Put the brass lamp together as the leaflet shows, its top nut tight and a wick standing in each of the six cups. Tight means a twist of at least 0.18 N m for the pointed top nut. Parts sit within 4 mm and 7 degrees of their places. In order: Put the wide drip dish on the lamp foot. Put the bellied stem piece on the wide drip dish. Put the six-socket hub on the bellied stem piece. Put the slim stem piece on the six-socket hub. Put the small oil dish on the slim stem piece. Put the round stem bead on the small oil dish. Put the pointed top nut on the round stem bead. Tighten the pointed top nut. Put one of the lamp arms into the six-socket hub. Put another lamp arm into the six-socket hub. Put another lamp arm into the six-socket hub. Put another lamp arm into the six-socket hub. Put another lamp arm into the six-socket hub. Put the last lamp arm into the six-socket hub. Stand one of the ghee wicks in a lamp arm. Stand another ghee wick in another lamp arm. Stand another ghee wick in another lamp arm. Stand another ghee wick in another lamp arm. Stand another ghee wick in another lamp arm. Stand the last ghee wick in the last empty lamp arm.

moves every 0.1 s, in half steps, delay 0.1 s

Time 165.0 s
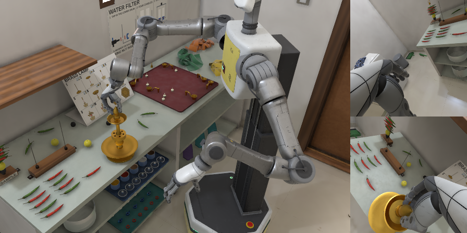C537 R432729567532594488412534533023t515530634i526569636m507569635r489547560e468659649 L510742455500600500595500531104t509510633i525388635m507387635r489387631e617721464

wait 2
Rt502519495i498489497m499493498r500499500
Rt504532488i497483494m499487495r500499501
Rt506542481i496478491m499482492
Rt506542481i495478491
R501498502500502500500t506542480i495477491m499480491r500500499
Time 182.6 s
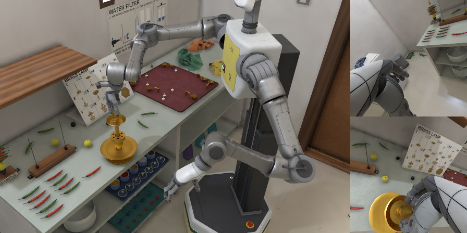C537 R432729563514594468461535585040t514523634i525579635m507578635r489543571e469663639 L510742455500600500595500531104t509510633i525388635m507387635r489387631e617721464

R503498503500510500500
R502498504500508500500
hold
hold
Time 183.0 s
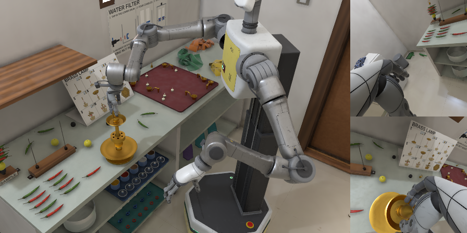C537 R432729563512594467468535588040t514523634i525579635m507578635r489543571e469664638 L510742455500600500595500531104t509510633i525388635m507387635r489387631e617721464

hold
Lt502489503i501492497m500496500r500499500
Lt507457505i502478489m500482497r499491498
Lt513421494i503466478m499467490r497476490
Lt518408473i503468475m498458480r495471485
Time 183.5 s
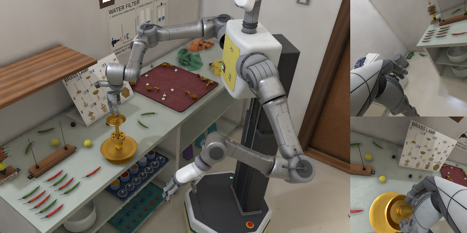C537 R432729563512594467468535588040t514523634i525579635m507578635r489543571e469664638 L510742455500600500595500531093t513484638i526373628m507375634r488381630e617721464

Lt515429466m498471483r494471480
Li501491490m499486489
Li500495495m500492492r498492493
Li501498498m500504504r499499500
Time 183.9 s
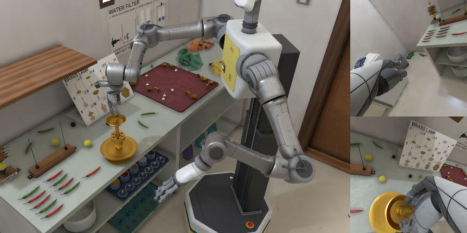C537 R432729563512594467468535588040t514523634i525579635m507578635r489543571e469664638 L510742455500600500595500531039t529400606i528350611m505339615r482348609e617721464

Lt500502499i502509508m500555524r501525517
Lt498511502i503523517m501608503r505584516
Lt498515499i502527518m501604455r508608473
Li501519511m500559437r506578437
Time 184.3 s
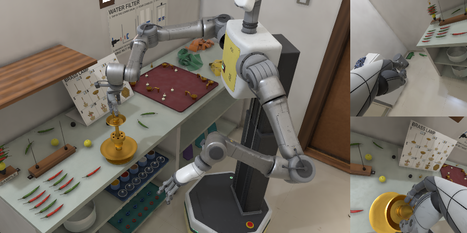C537 R432729563512594467468535588040t514523634i525579635m507578635r489543571e469664638 L510742455500600500595500531000t529403604i531365623m506424630r485408631e617721464

Lt499507497i500510505m500514456r503527442
Lt499505500i500506503
Lt500503500r500499493
Ri500499500m500499500 L501498506
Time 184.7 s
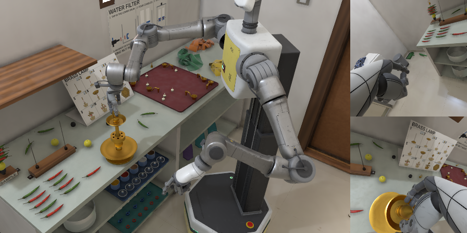C537 R432729563512594467468535588040t514523634i525579635m507578635r489543571e469664638 L510742455500600500595500531000t527414602i531380631m505457572r489459565e617721464

R503498503500494500500t500503500 L492498526500504500500m500500497
R503498503502488499500t501515497i499493499m499493498r500500498 L481498550499508503500
R502498504502478499500t500501500i500498500m500499500r500500501 L468498579499514503500
R501498502500468500500t500508499i500495500m500495499r500500499 L458500599499518503500m501500498
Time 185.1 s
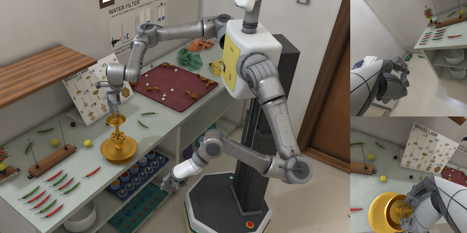C537 R432729563515594470459534585028t515530633i525574635m506574634r489543570e469663639 L505742465499600500597501525000t527415602i531382631m505457570r489459564e613723465

R499498503498462501500t499494501i501502500m500503501r500500501 L454506610499520503500
R501498502498458501500t499495501i500502500m500502501e498490510 L452514617501520502500
R501498502500456500500t499494501 L452520617502520504500m500500499
R500498500500456500500t500498500 L453526614502522504500
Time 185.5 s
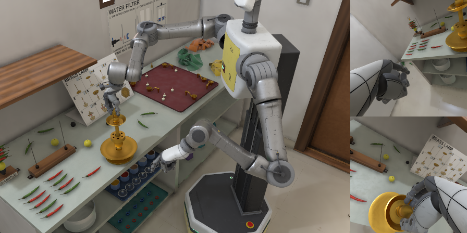C537 R432729563523594475438534571035t514525634i525576635m507576635r489543571e469662641 L495745486498600499599502512000t527415602i531382631m506457570r489459564e602728467

R500498500498456501500 L454532611502522504500
R502498499498456501500t500501500 L454536611502520504500
R502498499500456500500 L454542611502520504500
R500498500500458500500 L455546609502520504500
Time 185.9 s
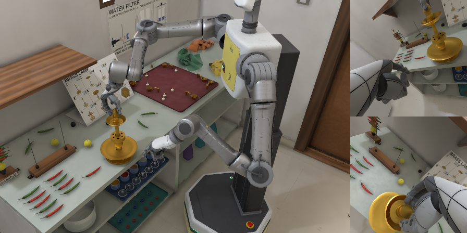C537 R432729563530594484418534545036t514524634i525576635m507576635r489543571e469661644 L484753511495600500600505497000t527415602i531382631m506457570r489459564e588737476

R500496500498464501500 L456550606502518504500
R502498499498470501500e500494504 L457552603502518504500
R503498501498478501500 L459556598502518504500e461526558
R503498501500486500500 L462558590502516504500e463528554
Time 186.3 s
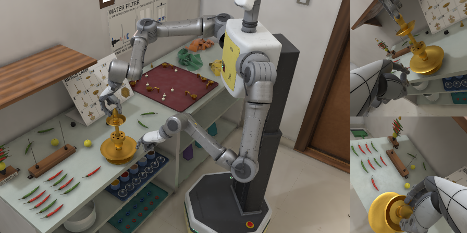C537 R431729563533594493408534521036t514525634i525576635m507576635r489543571e469660646 L473766536494600501598506481000t527415602i531382631m506457570r489459564e574744491

L463558577502514504500e465520545
L464554561502510504500
L467552539502506504500
L470546521
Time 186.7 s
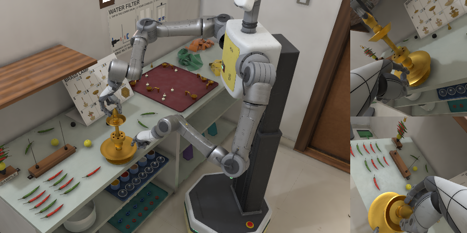C537 R431729563534594494408534519036t514525634i525576635m507576635r489543571e469660646 L465777549493600501596508473000t527415602i531382631m506457570r489459564e569747498

L474540510
L478534506
L488520503
hold
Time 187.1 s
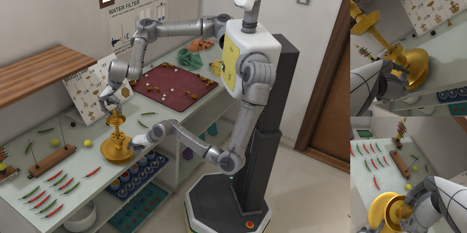C537 R432729563534594494408534519036t514525634i525576635m507576635r489543571e469660646 L460785552492600502596508473000t527415602i531382631m506457570r489459564e565748503

hold
hold
hold
hold
L499500498
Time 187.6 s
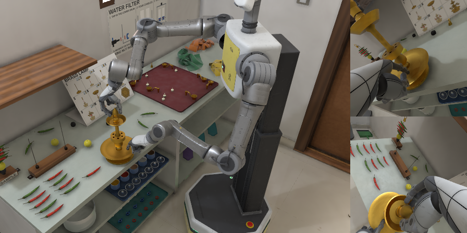C537 R432729563534594494408534519036t514525634i525576635m507576635r489543571e469660646 L459785552492600502596509473000t527415602i531382631m506457570r489459564e565748503

hold
hold
hold
L501500502
L501506502
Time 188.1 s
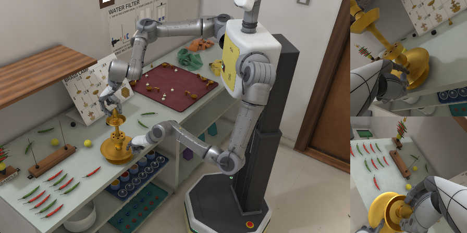C537 R432729563534594494408534519036t514525634i525576635m507576635r489543571e469660646 L459786551492600502596509473000t527415602i531382631m506457570r489459564e565748503

L499508503
L501504502
Li500499499
hold
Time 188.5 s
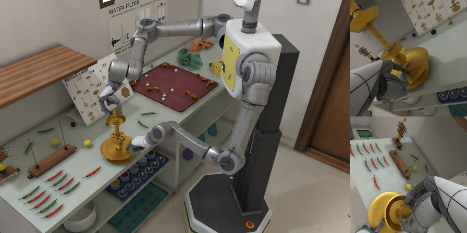C537 R432729563534594494408534519036t514525634i525576635m507576635r489543571e469660646 L459787551491600502596509473000t527415602i531381631m506457570r489459564e565748504

hold
L501502502i500501500
L501506502
L499512503
L499514503i499502501
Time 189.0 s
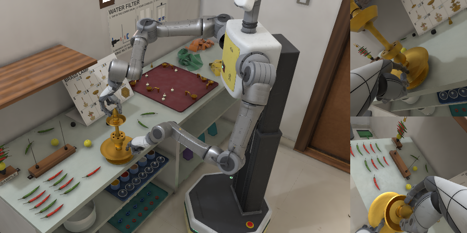C537 R432729563534594494408534519036t514525634i525576635m507576635r489543571e469660646 L459787551491600502596509473000t527415602i531381630m506457570r489459564e565748504

hold
L500512500
L500512500
L500514500
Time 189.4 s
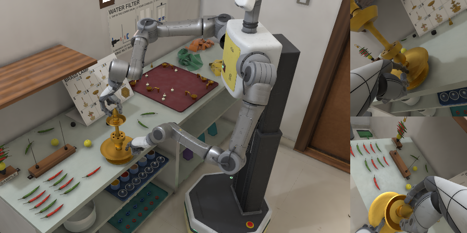C537 R432729563534594494408534519036t514525634i525576635m507576635r489543571e469660646 L458788552489599503596511473000t527415602i531380630m506457570r489459564e566749504

Li499503502
L501514502i499504502
Li499505503
hold
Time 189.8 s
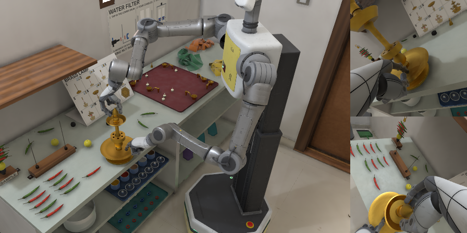C537 R432729563534594494408534519036t514525634i525576635m507576635r489543571e469660646 L458788552488599504595512473000t527415602i531379630m506457570r489459564e566749504

Li499506503
L503516501i500505502
Li500504502
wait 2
R501498502497500499500t501503500i500498500m500496500 Li500505502
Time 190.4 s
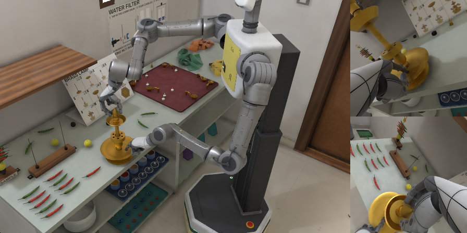C537 R432729563534594494408534519036t514525634i525576635m507576635r489543571e469660646 L458788552488599504595513473000t527415602i531378631m506457570r489459564e566749504

R503498501t501505500i500497500m500495500
Ri500496500m500495500
Rt501504500i500497500m500499500
Rt501504500i500497500 Li500506502
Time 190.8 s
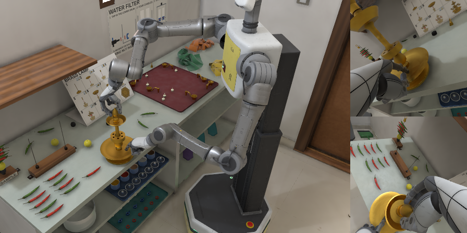C537 R432729563534594493408535518028t515529634i525574635m507573636r489543571e469661646 L458788552488599504595513473000t527415602i531379631m506457570r489459564e566749504

Ri500496500
Rt500506498i500498499m500495498
Rt502522493i499490497m499487495r500500497 L501514502i499508502
R501500502500502500500t503529489i498486496m499483494 Li499509502
Rt503528489r500500497 L501516502i499510502
Rt503530489i498486496m500483494r500500497 Li499509503
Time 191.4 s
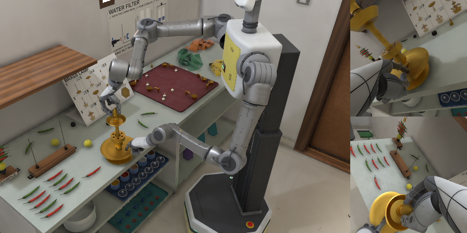C537 R432729563534594493408535519022t516532634i525570635m506572635r489543568e469661646 L458788552488599504595513473000t527415602i531379629m506457570r489459564e566749504

R501498502500502500500t503533486i498484495m500481492r500500497 Li499509503
R501498502500504500500t504537483i498482494m500479491r500500497 Li499510503
R501500502500506500500t504538482r500501497 L503516501
R501500502499510498500t504539481i497481493m499478490r500501497 Li499510504
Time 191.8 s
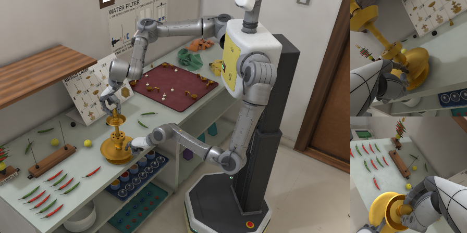C537 R432729563533594492408534521022t516533634i526570635m507572636r489543565e469661646 L458788552488599504595513473000t527415602i531380629m506457570r489459564e566749504

R499498503499516498500t504539481r500501497 Li499511504
R500500504499520498500t505539481 L503518501
R502500504500522500500t505539481r500501498 Li499511504
R502500504500522500500t505539481 Li498512505
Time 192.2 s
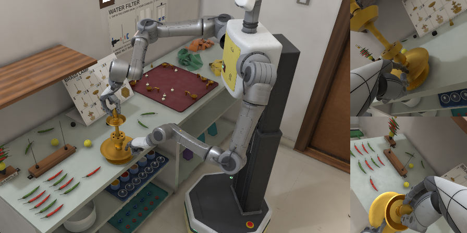C537 R432729563532594489411534531022t516533634i527569635m508572636r489545562e469661646 L458788552487599504595513473000t527415602i531380629m506457570r489459564e566749504

R502500504499522498500t505539481r500502499e499500489
R502500504499524498500t505539481
R502500504499524498500t505539481 Li499512505
R502500504499522498500t505539481 Li499512505
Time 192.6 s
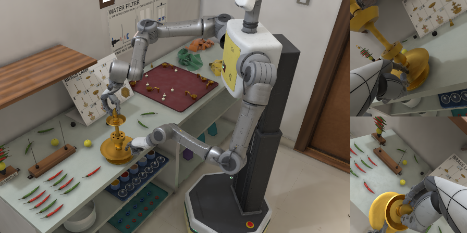C537 R432729563529594483417534545022t516533634i527570635m508572636r489547560e469661644 L458788552487599504595514473000t527415602i531380630m506457570r489459564e566749504

R502500504499522498500t505539481
R502500504499524498500t505539481 L503518501i499512504
R502500504499524498500t505539481 Li498513504
R502500504499524498500t505539481 L504518500
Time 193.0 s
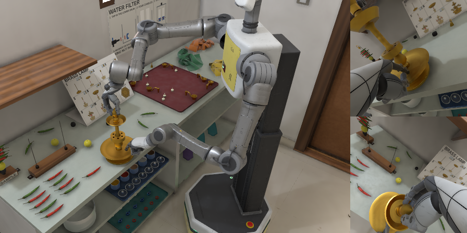C537 R432729563526594478426534558022t516533634i527570635m508572636r489547560e469662643 L458788552487599504595514473000t527415602i531381631m506457570r489459564e566749504

R502500504499524498500t505539481 L504518500
R502498504499522498500t506539481e499494489 Li499512503
R502498504499520498500t506539481
R502498504500516500500t506539481 Li499511503
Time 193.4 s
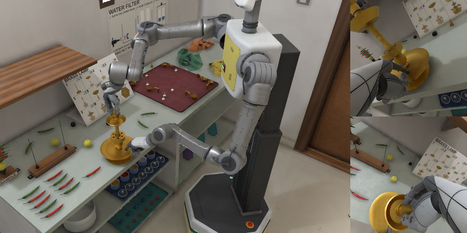C537 R432729563523594474437534570022t516533634i527569635m508572636r489547560e469662641 L458788552487599504595514473000t527415602i531381631m506457570r489459564e566749504

R502500504500510500500t506539481
R502500504499506498500t506539481i495481493 Li498512504
Rt506539481
Rt506539481
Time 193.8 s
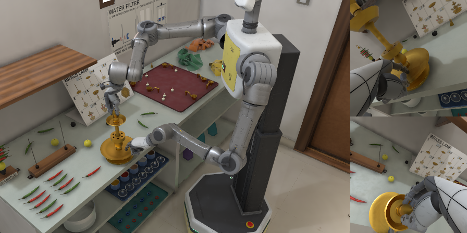C537 R432729563520594472443534575022t516533634i527570635m508572636r489547560e469662641 L458788552487599504595513473000t527415602i531380631m506457570r489459564e566749504

Rt506539481 Li498513504
R501500502500500500500t506539481
Rt506539481
Rt506539481
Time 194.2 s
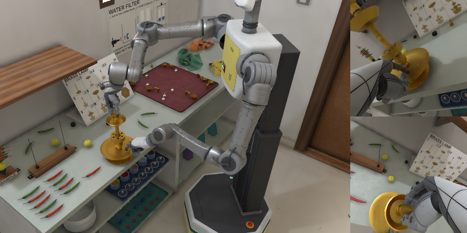C537 R432729563520594473443534575022t516533634i526570635m508572636r489547560e469662640 L458788552487599504595513473000t527415602i531380631m506457570r489459564e566749504

Rt507539481
R501500502500500500500t507539481 Li498514504
Rt507539481
Rt507539481
Rt507539481
Rt506538483i496482493m498478490
Rt503519494i498491497m499489496
Rt500499500i501500500m501500500
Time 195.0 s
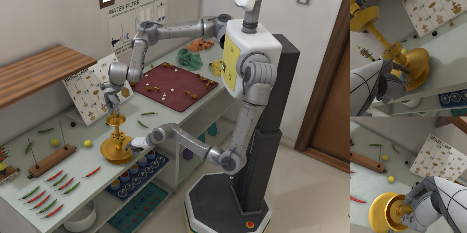C537 R432729563520594473442533574022t516533634i526570635m507572636r489547560e469662640 L458788552487599504595513473000t527415602i531381631m506457570r489459564e566749504

Ri500501500m500501500 Li498514504
Ri500501500m500501500
Rt500501500m500501500 Li499514505
Rt500500499i500501500m500502500
Rt499495500i500505500m500505500r500499501 Li499515505
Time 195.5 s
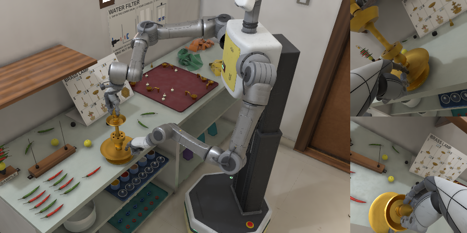C537 R432729563520594473443534575026t515530634i527572635m508574636r489547560e469662640 L458788552487599504595513473000t527415602i531381631m506457570r489459564e566749504

Rt499492500i499508500m499506500r500498505
Rm499503499r500497507 Li498514504
Rt500497500i499502500m499500499r500498507
Ri500498500m500499500r500499506
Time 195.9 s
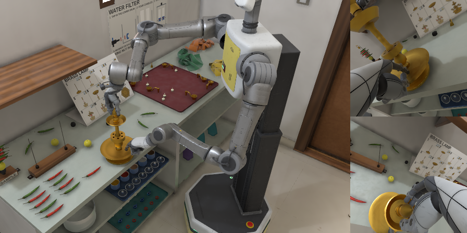C537 R432729563520594473443534575040t514523634i526580635m507579635r489544566e469662640 L458788552487599504595513473000t527415602i531381631m506457570r489459564e566749504

Rt500501500
hold
Rr500500501
hold
Li499514504
hold
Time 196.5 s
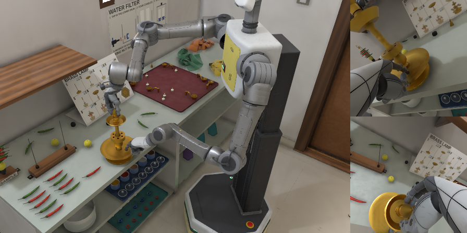C537 R432729563520594473443534575038t514524634i526577635m507578636r489543571e469662640 L457788552487599504595513473000t527415602i531381631m506457570r489459564e566749504

hold
hold
R498500501499502498500 Li498514503
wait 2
Li498516504
R503498501500492500500
